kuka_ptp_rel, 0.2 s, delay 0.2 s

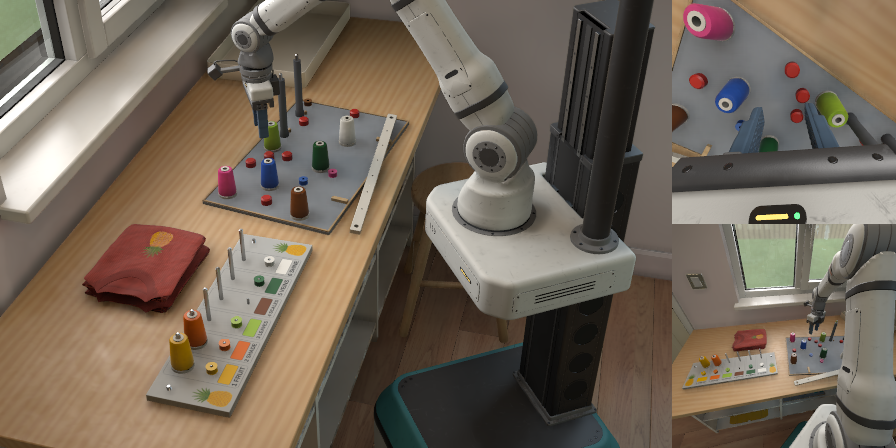R joints 47 31 99 -1 50 -43, 427 -402 115, -1 0 -100, -6 -100 0, 45. Torso joints 457. Base. Camera 820 1350 1176, -24 -76 -60, -95 32 -2

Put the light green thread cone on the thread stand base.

PTP_REL {A1 2.23, A2 1.72, A3 -1.70, A4 -0.03, A5 -0.20, A6 -4.24}
